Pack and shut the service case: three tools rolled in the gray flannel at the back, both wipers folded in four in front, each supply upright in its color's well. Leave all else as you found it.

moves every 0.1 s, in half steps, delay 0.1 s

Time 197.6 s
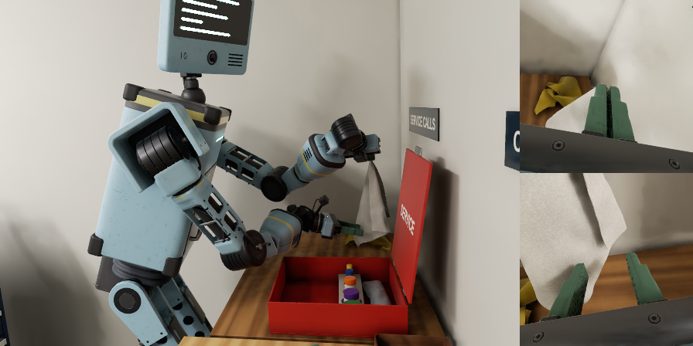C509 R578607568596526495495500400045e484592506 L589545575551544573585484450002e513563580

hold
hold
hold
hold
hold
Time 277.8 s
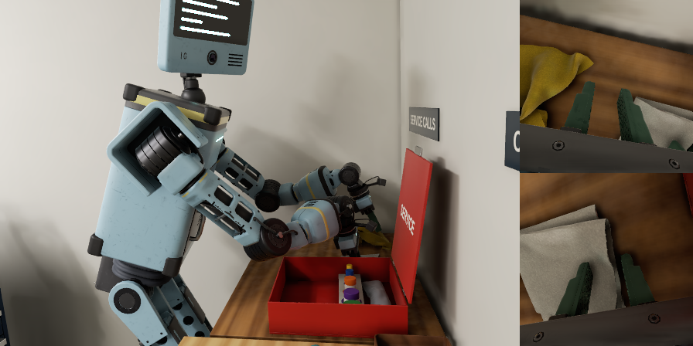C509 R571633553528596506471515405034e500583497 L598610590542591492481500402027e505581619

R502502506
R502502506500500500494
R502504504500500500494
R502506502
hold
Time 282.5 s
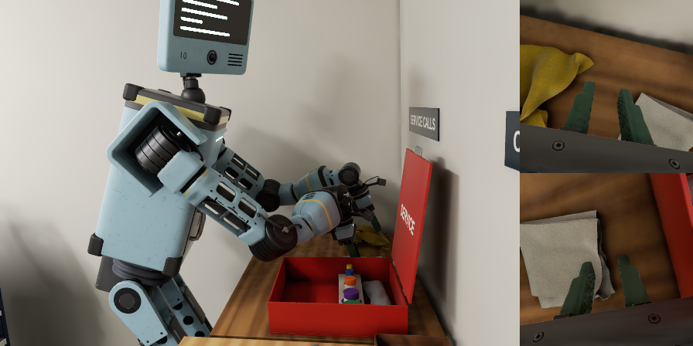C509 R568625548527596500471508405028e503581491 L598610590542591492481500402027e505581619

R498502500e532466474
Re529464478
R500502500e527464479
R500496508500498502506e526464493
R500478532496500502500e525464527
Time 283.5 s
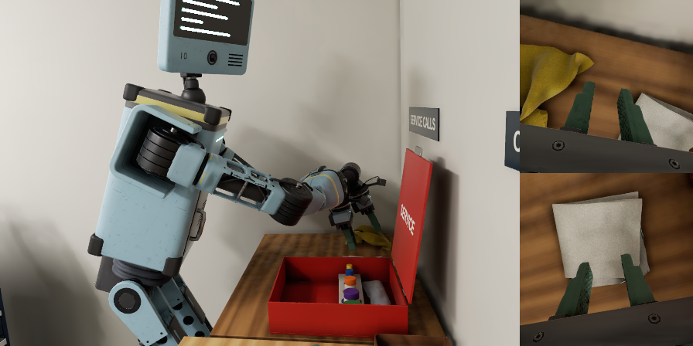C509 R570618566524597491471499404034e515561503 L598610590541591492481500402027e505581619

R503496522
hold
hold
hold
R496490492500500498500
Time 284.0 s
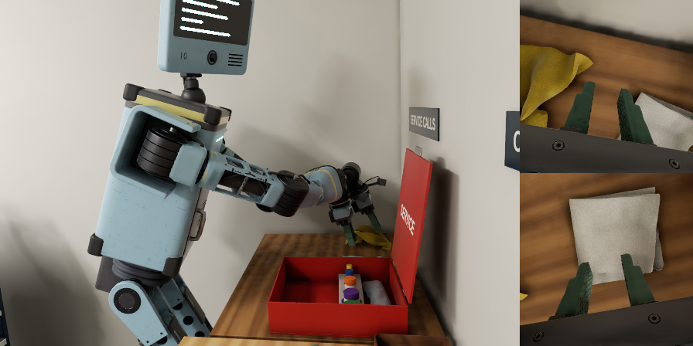C509 R571617570525596491471498404034e515557512 L598610590541591491480500402027e505581620

R491478477502498496500
R484464457506496492500
R479454443511496491500
R476450433511494489500e510512386
R472454424509492488500 L496500498500500502503
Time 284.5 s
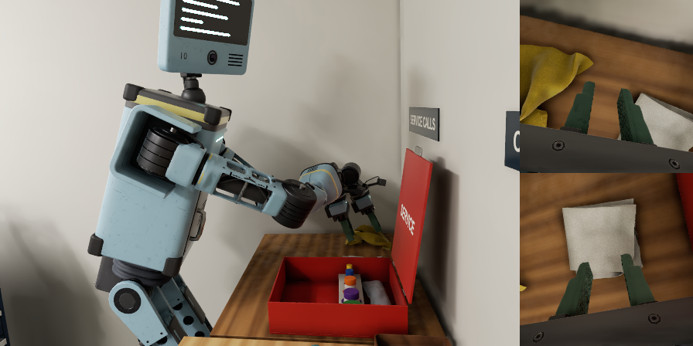C509 R568608561531595497474506404034e517560496 L598610590541591492481500402027e505581619

R471464414505492490500 L490502497500502502500
R469476406500492492500 L488502495500502502504
R469484402498492494500 L486502495502504504500
R469486402496490494500e476496396 L484502493502504504500
R469488402496490494500e472488396 L484502493502504504500
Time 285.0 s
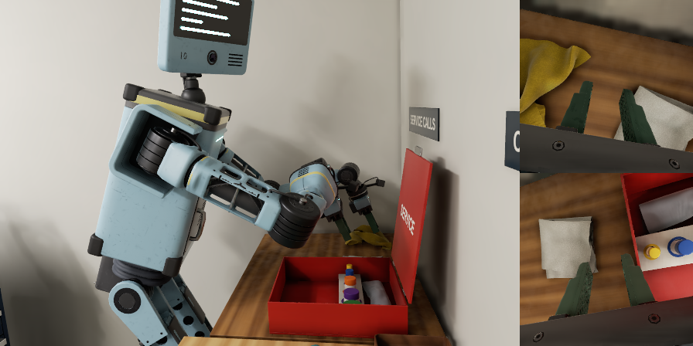C509 R560600537540592502482510402034e515563467 L595611589539592492478500402032e504582620

R469488402496490494500 L484502493502504504504
R469490402496490494500 L482502493
R471488402496490494500 L482504493502502504500
R471490402496492494500 L482506493502504504500
R471492402496492494504e437470408 L484506491502506504500
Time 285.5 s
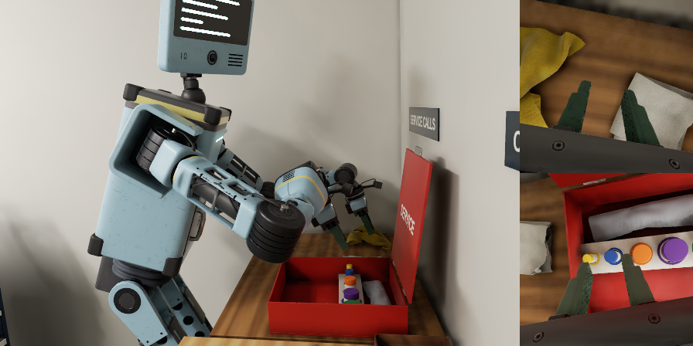C509 R552597511546589504492508401034e504560439 L591612587536593492475501403036e502584620

R471496402496494494500e429464412 L483512489500506504500
R473498402496494494503e420462417 L481514487500506504500
R473500402496494494500e414458423 L481514485500506506500
R473504402496494496503e410452429 L481518485500506506500
R475502402496496496500 L481516485502506504500
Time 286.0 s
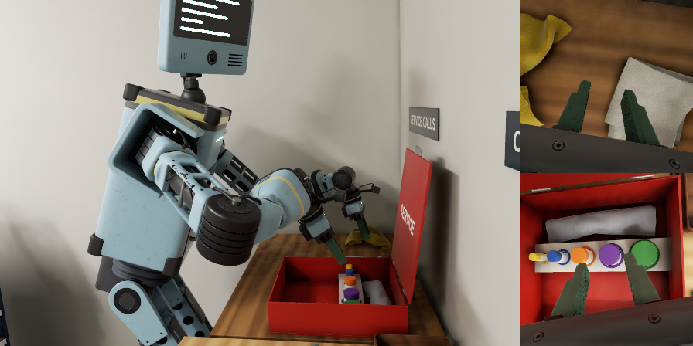C509 R545596484551586504499505400043e484550416 L586615584531595490470500405036e501585619

R475500402496496494503 L481516485502506504500
R473502402498494494500 L481516485500506506500
R473502402498494494503 L481516485500506506500
R475500404496496496500 L481516485500506504500
R477500411496496496500 L481516487500506504500
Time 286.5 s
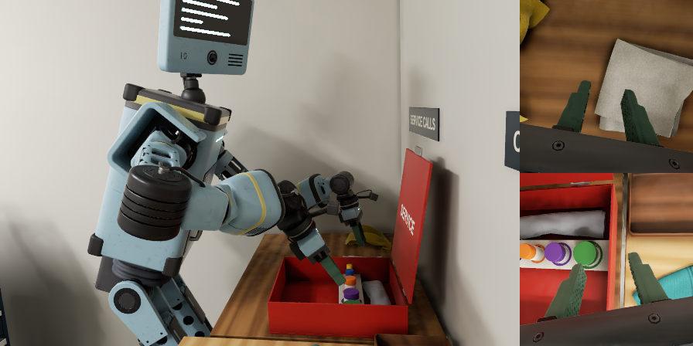C509 R538596457555583504504502400049e458534402 L581619580526596489465499406036e499587618

R482502429498496496500 L487512489500506504500
R487502453 L492508494
R495500476500498498500 L496504496
hold
hold
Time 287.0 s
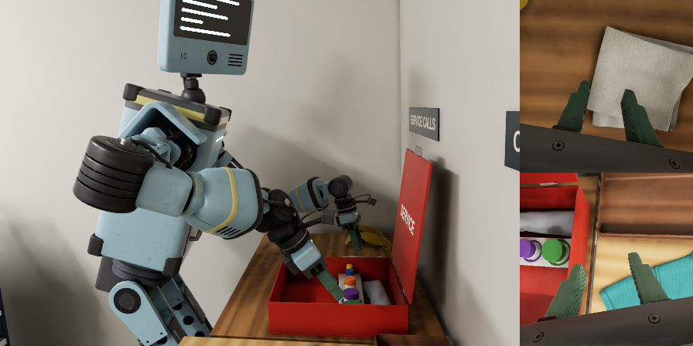C509 R535596443557582504507501400049e445522400 L578622577524596488462498408036e497588617

hold
hold
L504516500
L506532498500498500500
L504534498
L502526498500498500500
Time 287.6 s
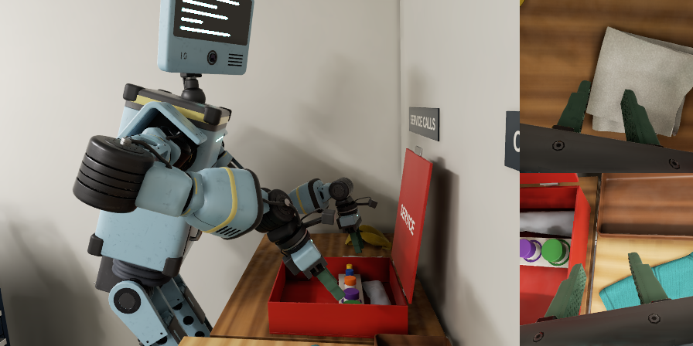C509 R535596443557582504507500400049e445522400 L579625577524596488462498407036e497589617

L502520500
L500516500
L500512500
L500510500
L500506500
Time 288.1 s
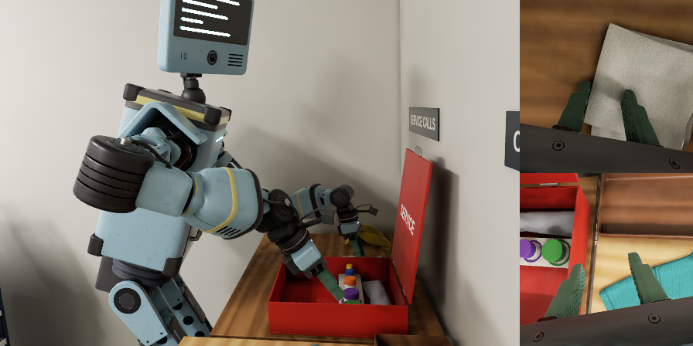C509 R535596443557582504507500400049e445522400 L579630577524596489463498407036e496589616

hold
hold
L500504498500500500489
L498504496500500500476
R500500500 L498504494
L498504496502500500490
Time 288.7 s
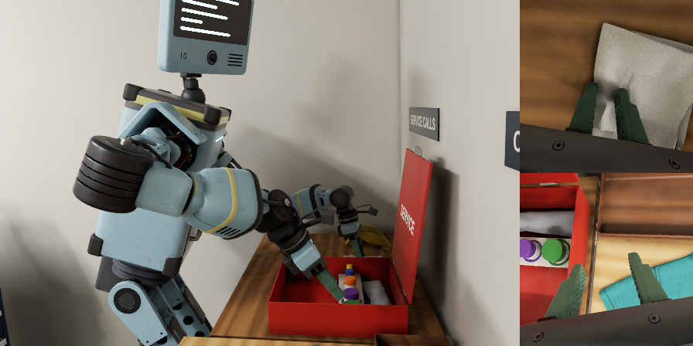C509 R534596443557582504507500400049e445522400 L579630577524596488463498407015e496589616

L496504494500500502493
L496504494500500502494
L498506496500500500495
hold
hold
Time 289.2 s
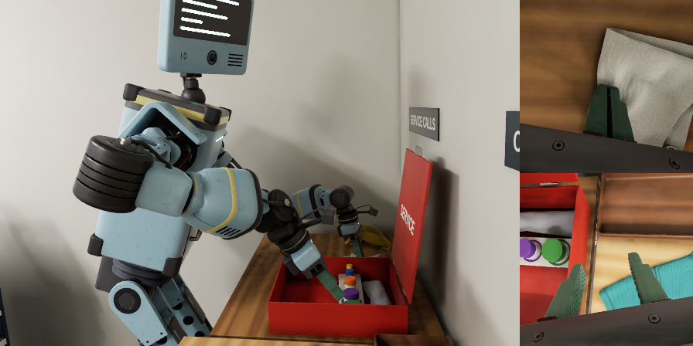C509 R534596443557582504507500400049e445522400 L579630576524596489463498407002e496589615

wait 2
L498498498498500502500
L496488496496498502500
L497468490494496502500
L493450484490496503500
L491438479486494503500
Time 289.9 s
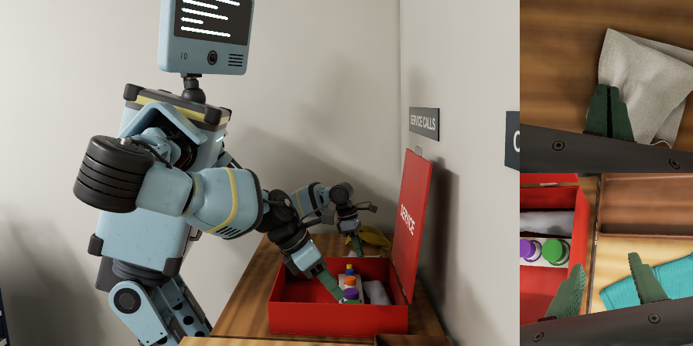C509 R535596443557582504507500400049e445522400 L578626574524596485465495407002e496589615

L491438479484492505500
L493450484486494505500
L495468488490496503500
L498484494
hold
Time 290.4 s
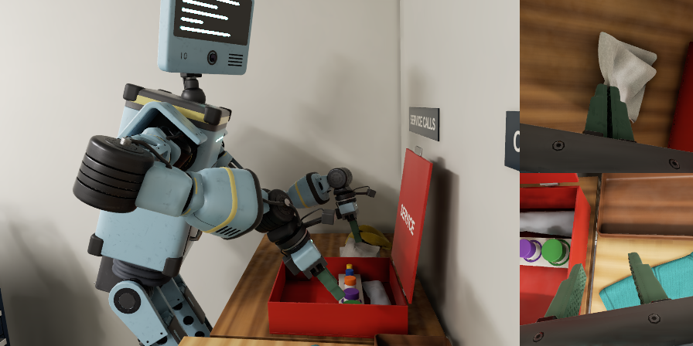C509 R535596443558582504507500400049e445522400 L576613570521595476470483406002e498588613

L500500500
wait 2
L502510504502502500500
L503524510504504498500
L507538516508504496500
L509546521510506497500
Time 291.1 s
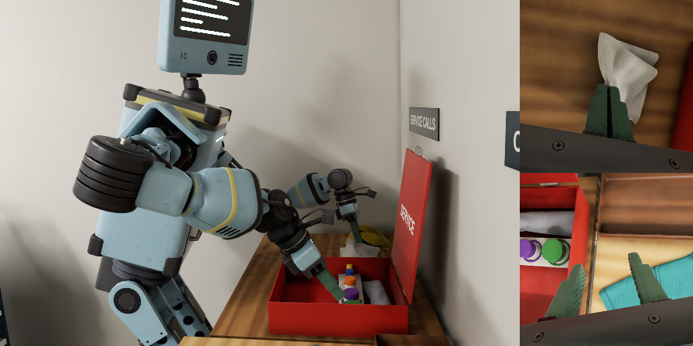C509 R535596443557582504507500400049e445522400 L576615571521595477468484406002e497588614

L509544523508506496500
L507540522508504498500
L507532520506502498500
L509526517506502498510
L507520516506502498506
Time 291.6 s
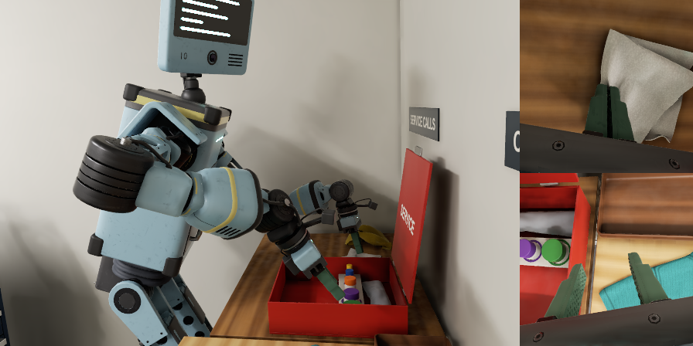C509 R535596443557582504507500400049e445522400 L579626576523596483464492407002e496589616

L505514512504502498509
L503508510504502500500
L502500506506500502521
L500484504508500502500
L494472502510500503511
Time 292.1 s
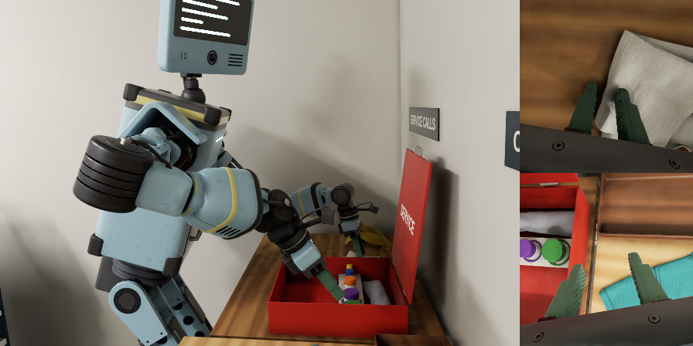C509 R535596443557582504507500400049e445522400 L580629580523597488463497407029e497588617

L494460504512500503500
L494458504512500503500
L496472502
hold
hold
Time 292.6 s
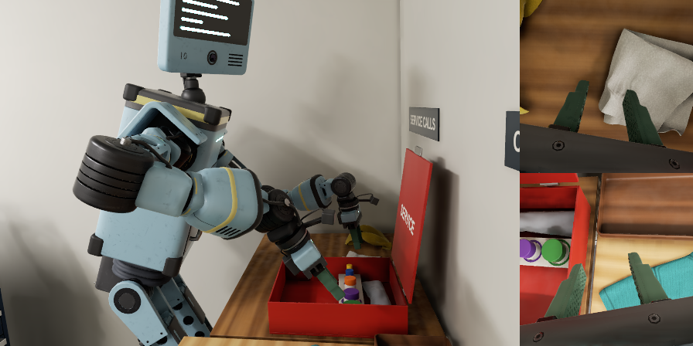C509 R535596443558582504507500400049e445522400 L578620580521598496463504407040e500586617

hold
L490496495500498500497
L479492489500496500495
L459488482498494500500
L445482477498492500496
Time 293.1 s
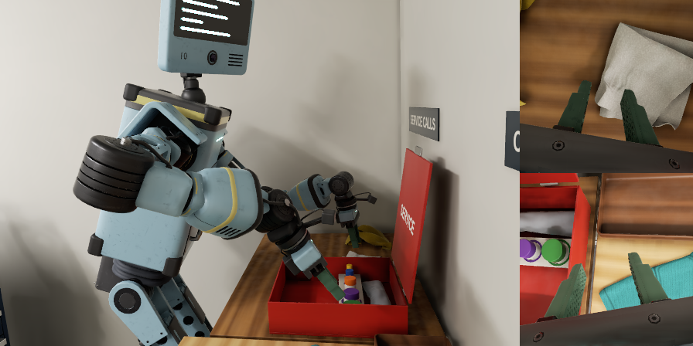C509 R535596443557582504507500400049e445522400 L575619579521598496465504407035e499587616

L439480475498490500500
L441480473498490498500
L453486479498492500500e478514499
L471490488498496500500
L486496495
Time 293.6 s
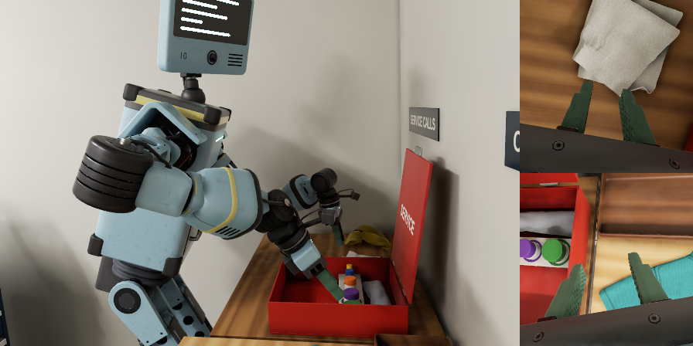C509 R534596443558582504507500400049e445522400 L561614573522597496472502404031e491593615

hold
hold
hold
L502506498500500502493
L504512496500500502486
L506516494500500502500
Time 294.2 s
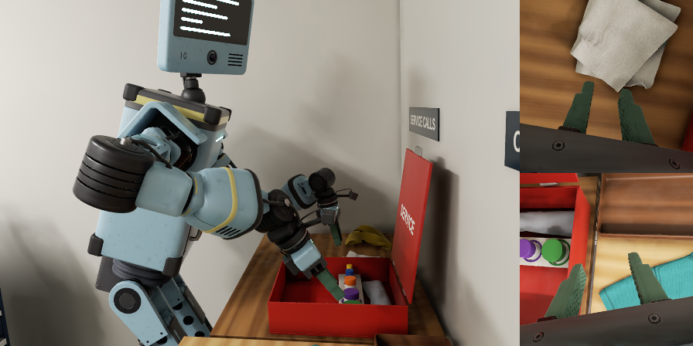C509 R534596443557582504507500400049e445522400 L560615572522598496472502404024e490593615

L506518494502500504494
L506518496
L506518496500500502496
L506518494500500502500
L506518494500500504495
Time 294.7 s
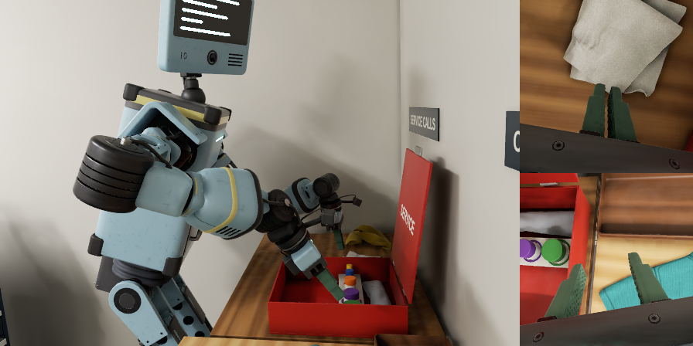C509 R535596443557582504507500400049e445522400 L562619571519598496472502404005e491593614

L506520494
L506524496500500502500
L502528496
L502530498
L502530500
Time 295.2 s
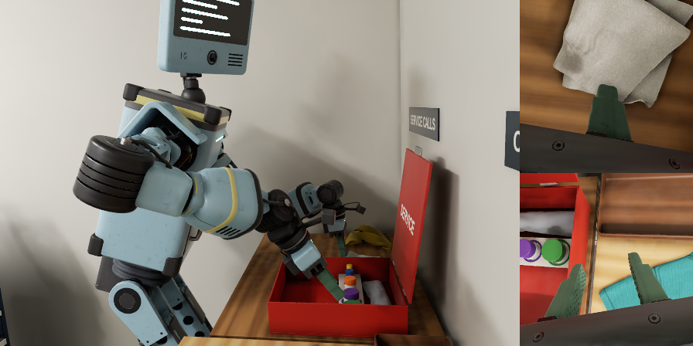C509 R535596443557582504507500400049e445522400 L563625569517599496472501404000e491593612

L502524500
L500514500
hold
hold
hold
L502500492
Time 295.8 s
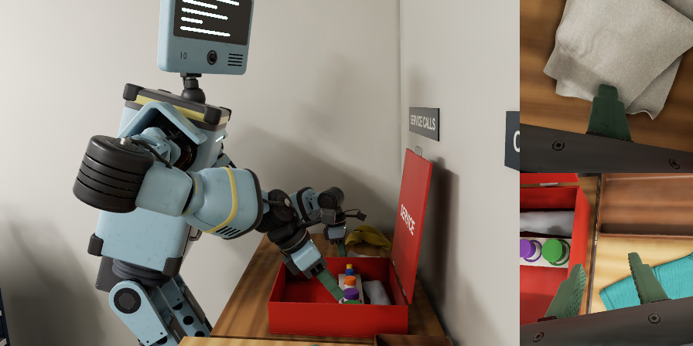C509 R535596443557582504507500400049e445522400 L564630569517599496472501404000e490593612

L503500484
L503500478
L503502478
L505500478
L505500482
